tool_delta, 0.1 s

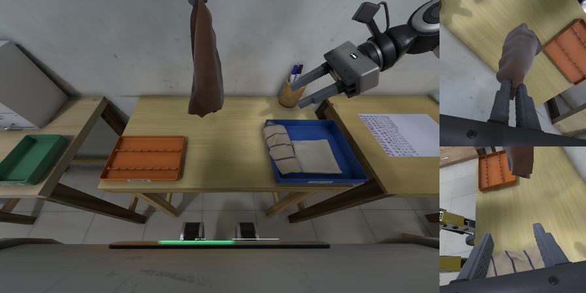R 196 226 307, -77 64 0, 0 0 100, 55. L -40 66 373, 0 99 15, -84 8 -54, 9. Base. Head 0 56. Camera 446, 0 83 56, 100 0 0

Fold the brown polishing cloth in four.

R498500505500504500500 L499498497500500511495 B500500500 E499499
